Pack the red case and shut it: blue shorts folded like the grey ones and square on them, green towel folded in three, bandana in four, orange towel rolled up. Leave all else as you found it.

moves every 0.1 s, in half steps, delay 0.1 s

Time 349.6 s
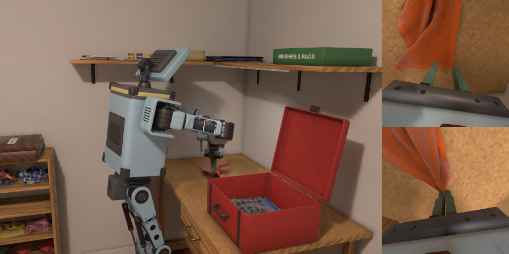C512 R534675738500600500588500452005e542595665 L526663805499600500400499499036e453589810

R482500525500490500500 B503502476
R482500525500490500500 B503502477
R482500525500490500500 B503502477
R482500523500492500500 B503502478
R482500523500492500500 B503502478
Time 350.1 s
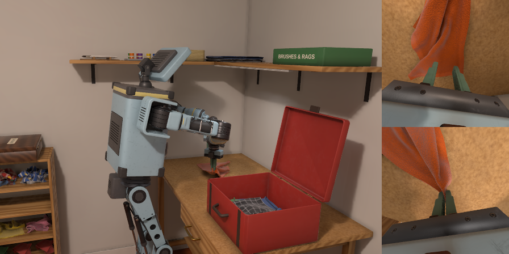C512 R534675738500600500588500452005e538595664 L537663798500600500400500508036e464589810

R484500524500492500500 B503502479
R484500522500492500500 B503502480
R484500520500492500500 B503502481
R484500520500492500500 B503501482
R487500518500492500500 B502501483
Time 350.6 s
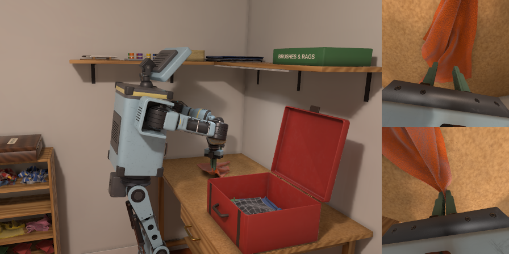C512 R535675738500600500588500452005e534596664 L546663791500600500401500515036e474589809

R487500516500494500500 B502502484
R487500516500494500500 B502502485
R489500516500494500500 B502501486
R489500514500494500500 B502501488
R492500511 B501501489
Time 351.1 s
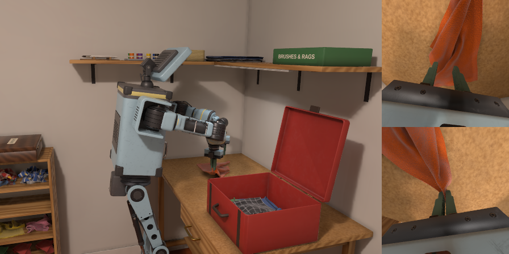C512 R535675738500600500588500452005e532596664 L552663786500600500402500521036e481589808

R492500509500496500500 B501501491
R492500509 B501500492
R495500507500498500500 B501500494
R497500504500498500500 B501501495
B501501496
